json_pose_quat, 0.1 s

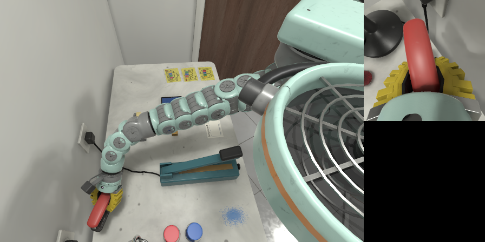R 495 506 130, -24 64 -73, 94 35 0, 20. Camera 241 464 797, 33 -45 -83, -78 -63 3
{"arm": {"position": [0.495, 0.506, 0.130], "rotation": [0.302, -0.532, -0.763, -0.209], "gripper": 0.020}}

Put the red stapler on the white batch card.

{"arm": {"position": [0.495, 0.506, 0.143], "gripper": 0.007}}
